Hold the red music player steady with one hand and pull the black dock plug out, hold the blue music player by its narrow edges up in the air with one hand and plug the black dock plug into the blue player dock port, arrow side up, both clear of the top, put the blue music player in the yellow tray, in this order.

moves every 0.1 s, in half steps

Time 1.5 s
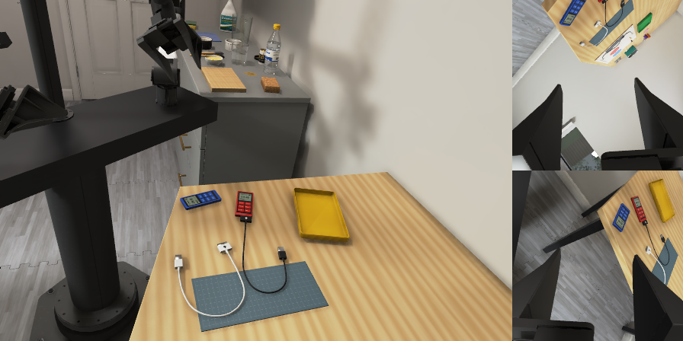C534 R413586405572562531568445452075 L465577462532554422584446497075

hold
R502498500498498500500 L502498494502500502500
R504496500496496498500 L504496486504500504500
R508490500492492496500 L512494470508500506500
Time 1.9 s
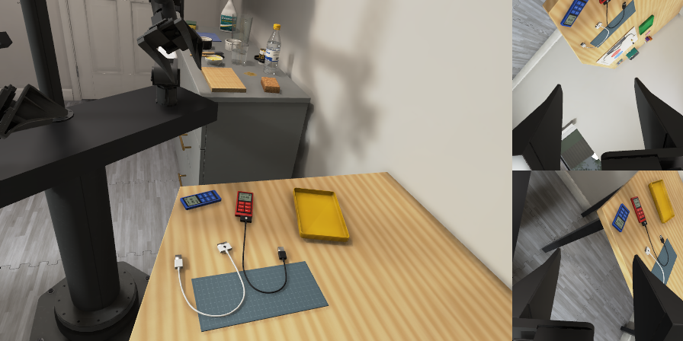C534 R413586405572562532569444454075 L466577460531556424585448496075

R512484500486486496497 L520492452512500510496
R520478498480480492500 L532496432514498514500
R524478498474476492500 L544506416516498518500
R528478496472472492500 L554520410518498520500
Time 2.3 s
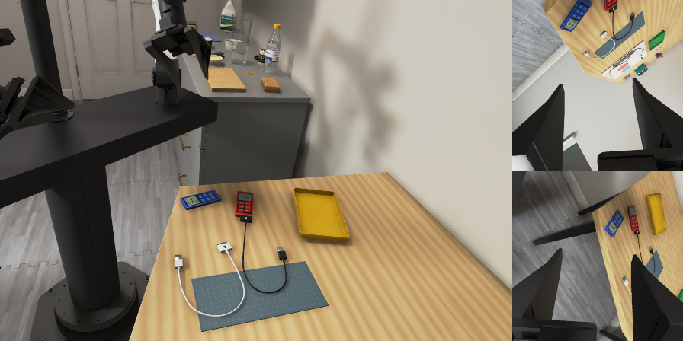C534 R416583405570563533571437468072 L471577450528565430589455494071

R532476496472472490497 L560532412516498522497
R534480494472472490500 L564544418514498522500
R536484494470470490500 L568554422512498522500
R538486492470470490500 L570564430510496522500
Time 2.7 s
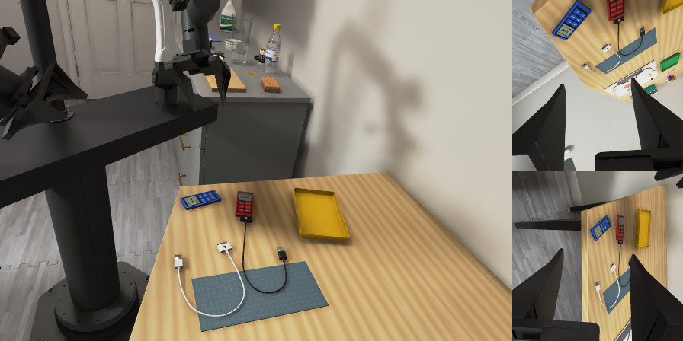C534 R423578404568565534570428498069 L484586433518577438595471492068

R540490490472470490500 L570570438508496520497
R542492490472470490500 L570576446508496520500
R544496490472470490496 L572580454506496520500
R544498490472470490500 L568584462506496520500
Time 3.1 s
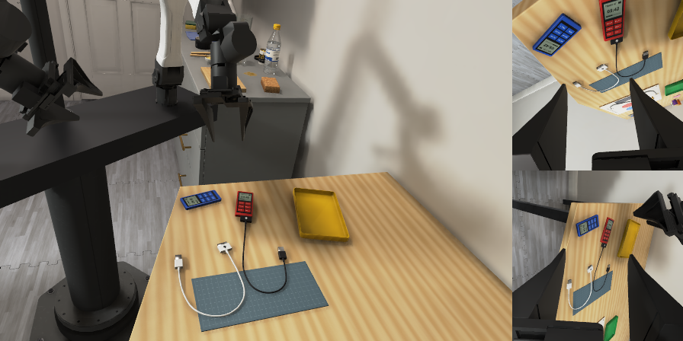C534 R431577402566567536563426524065 L497601423509582443599485494065

R544502490472470490500 L564588468504496520500
R546506490472468490500 L560590474504496518500
R548508488474470490497 L550586482502496516500
R550510488474470490500 L540576490500496512500
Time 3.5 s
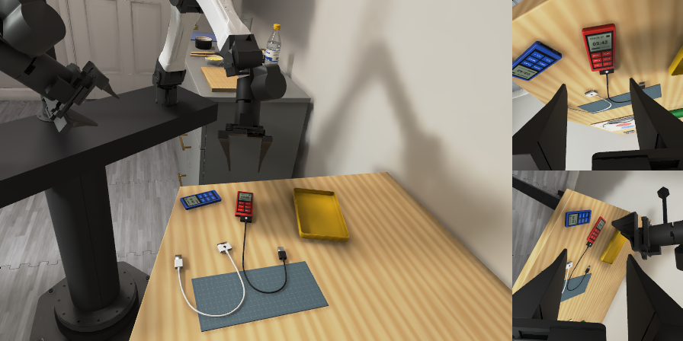C534 R440577400563568537550428548062 L507617419502584445600497498065

R550514488474470490500 L528564494500498510500
R550518488474468490500 L518544496
R552522488474468490497
R554524488474468488500
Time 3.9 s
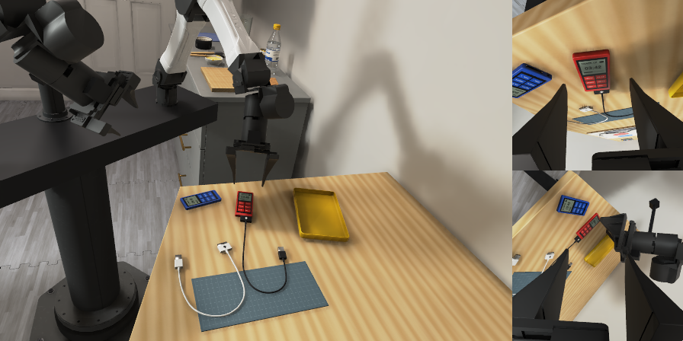C534 R449580398561570538535433566059 L510624419499584446600500499065

R552528488474468488500
R554530490474468488500
R556530490474468488500
R558532490474468488500
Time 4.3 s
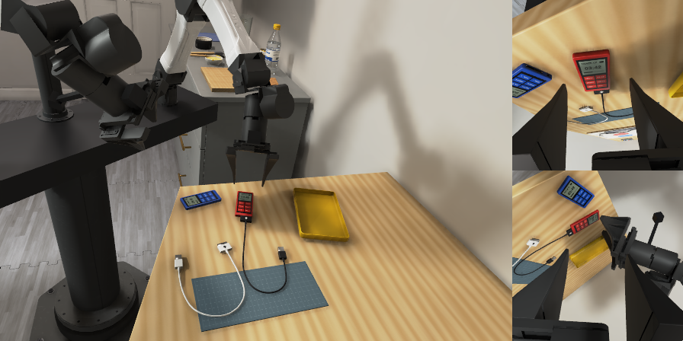C534 R461586396558571539512445583059 L510624419499584446600500499065

R556536490476468490496
R556542492476468490500
R554544492476468488500
R554546492476468488500
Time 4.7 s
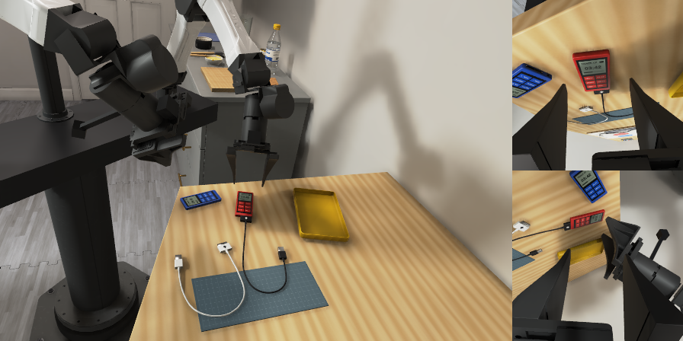C534 R471593395555573540490458590055 L510624419499584446600500499065

R556548492476468488497
R556550492476466488500
R554552494476466488500
R552556496478466488500
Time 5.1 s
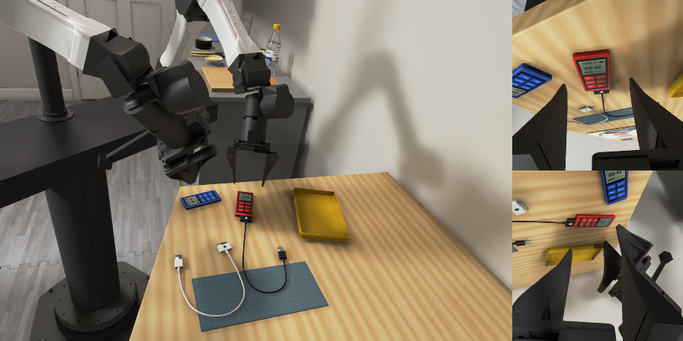C534 R480601394553575540470472591052 L510624419499584446600500499065

R550558498478466488500
R548558498478466488500
R548560500478466488497
R542562500480468488500
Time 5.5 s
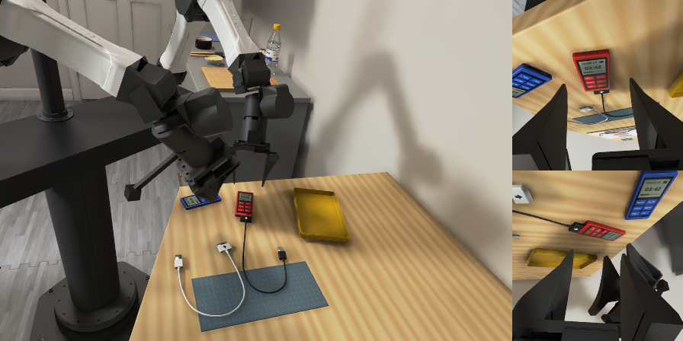C534 R490611393550576541449487585049 L510624419499584446600500499065

R536560500482472490500
R530554500484478492500
R524548502488484494500
R516534502492490496500
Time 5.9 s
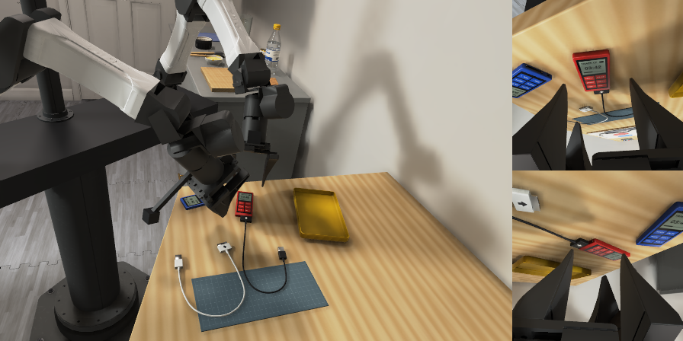C534 R496622394547578541436498577049 L510624419499584446600500499065

hold
R504506500
hold
hold
L502504496
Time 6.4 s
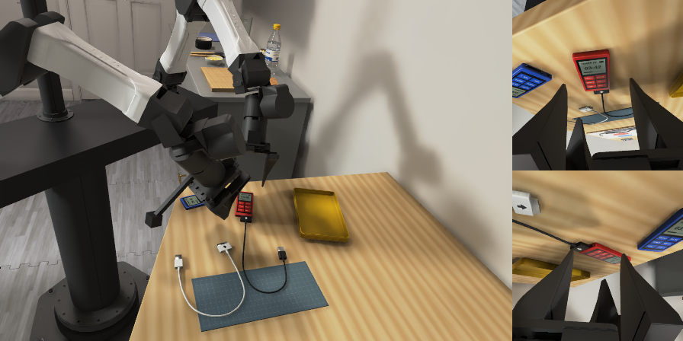C534 R496623394547578541435499576049 L510624419499584446600500499065

L500508498498502500497
L500514498
L496522500498500502500
L496526502
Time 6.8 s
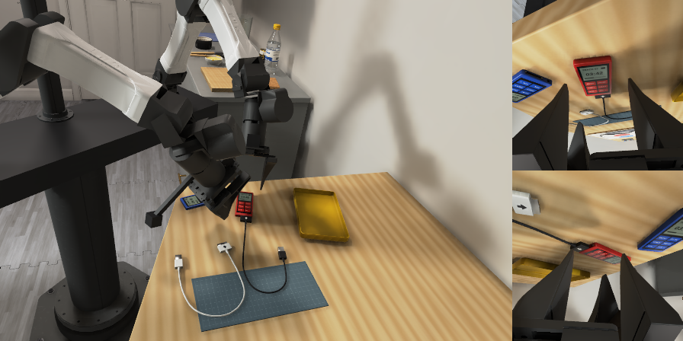C534 R496623394547578541435499576049 L510627419499584445600501499062

L496528504498500504493
L496526504
L496522502500498502497
L498518500500498502500
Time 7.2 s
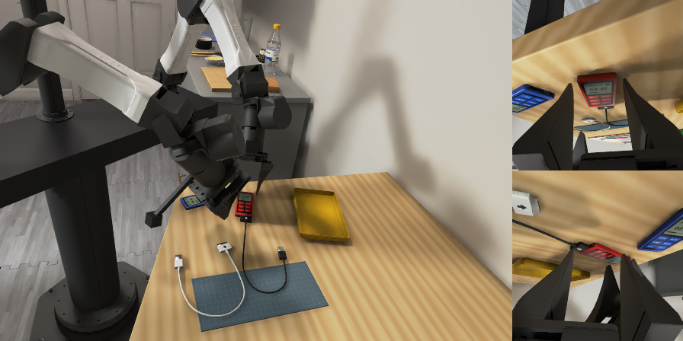C534 R496623394547578541435499576049 L509632420498584445600502499052

L500516502
L498512500
L498508500
L500508502500498500460
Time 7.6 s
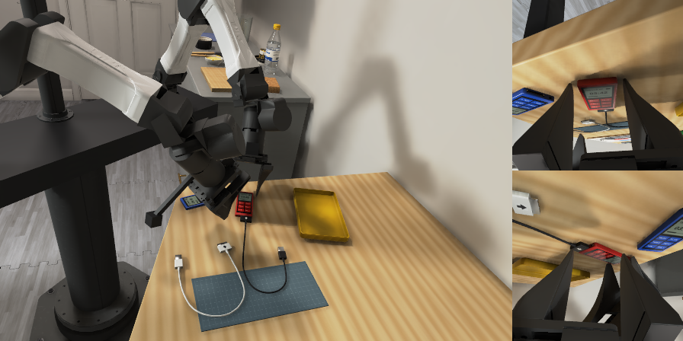C534 R496623394547578541435499576049 L509633419497583445600503500042

L500506502500500500460
L500508502502500500490
L500508502502500500490
L500506502502500500490
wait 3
L502504502502504500500
R502502498498498498500 L504500500500510500500
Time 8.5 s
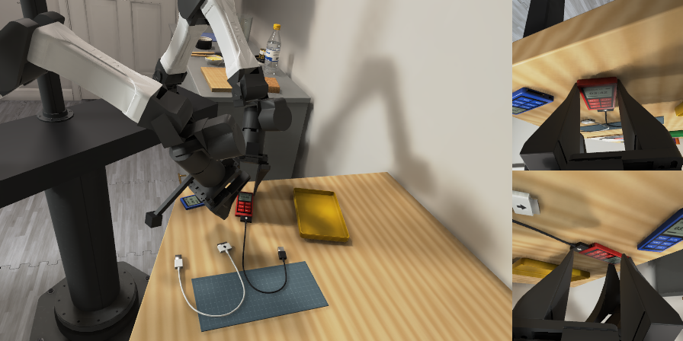C534 R496623394547578541435499576049 L509633419497583445600503500039

R504504500 L506494498500520500500
R506504504498496498497 L508490496500528500500
R510506508498494498497 L512490494498534498500
R512508514498492498500 L512494496498538500500
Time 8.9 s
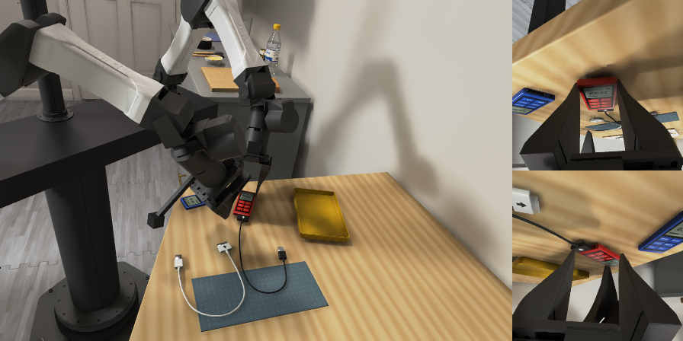C534 R497624394547578542434500575046 L511631419491583446599502487039

R516512522498490498500 L510498496498540500500
R518514526498488498500 L510500494498542500500
R516514526496488498500 L510500494498542500500
R512514524498488498500 L508500492498542502500
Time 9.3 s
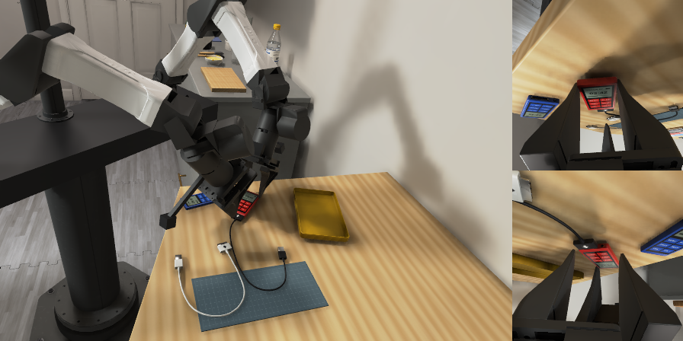C534 R500626399546577543429503570046 L513631418476583450591501459039

R506510518 L508502492498540502500
L506504494498540502500
L504508494496536502500
R498504502 L504510494496530502500
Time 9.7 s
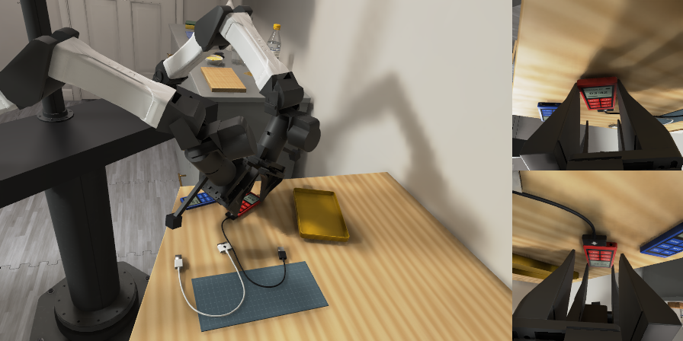C534 R502626401546577544427504568046 L515631417465583457579502439039

L502508496498518502500
hold
L500506500
hold
R498504502
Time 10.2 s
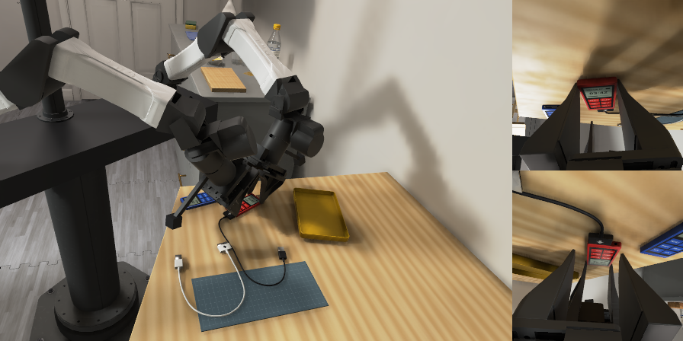C534 R502627401546577544427504568046 L515632417460582460573502432039

R498508502
R498512502500498502497
R498516504500500502500
R500520504500500502497
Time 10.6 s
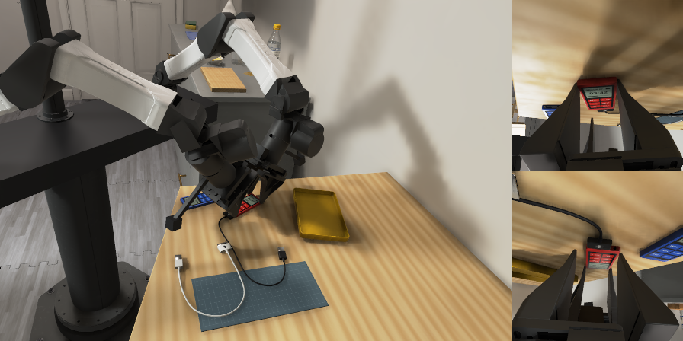C534 R501628401545578544427503568040 L515632417460582460573502432039

R502522504
R502522504500502502500
R504516504
R504514502500502500460
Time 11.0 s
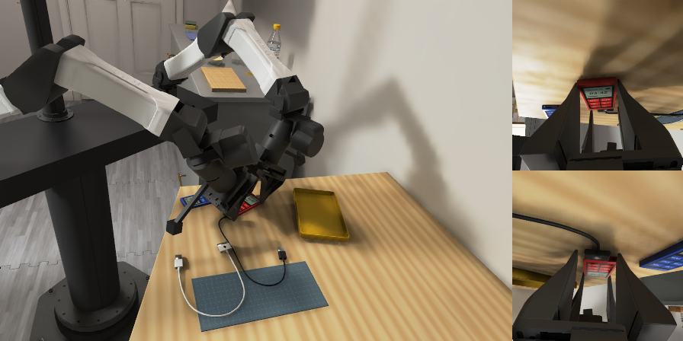C534 R502632401545578544427503569030 L515632417460582460573502432039

hold
hold
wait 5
R494508496498502502500 L504508508504500498500
R486510490496504506500 L506512516508500496500
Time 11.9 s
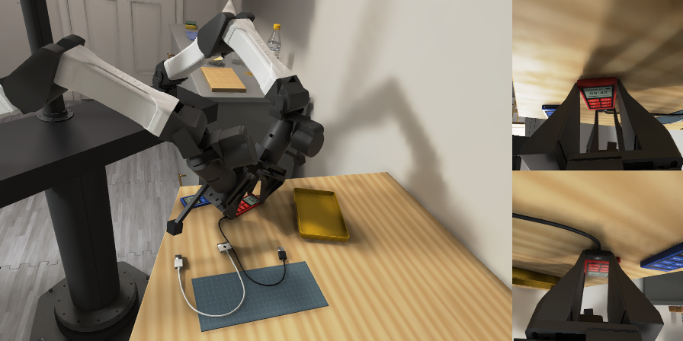C534 R502632401545578544428503569025 L515632417460582460573502432039

R478514484494504512500 L510516522512500494500
R468520480492506516500 L514520528516498492500
R460524476492506520500 L518522532516498490500
R450528470490508524500 L522522536518498488500
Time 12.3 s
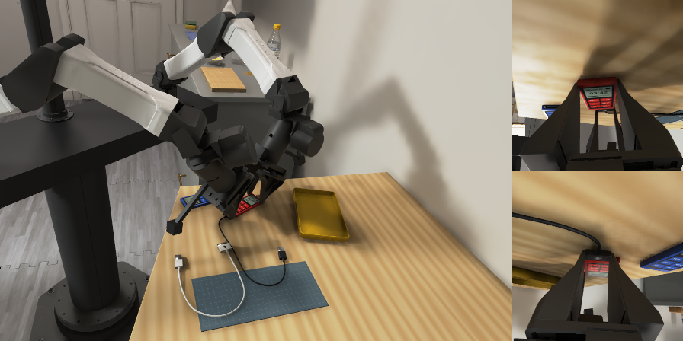C534 R501632400545578543428503569025 L516632417461583460573502432039

R444530466488510526500 L524524538520498488500
R440534460486510530500 L526524542522498486500
R434536458484510532500 L530524544524498486500
R430538456484512534500 L532526546526498484500
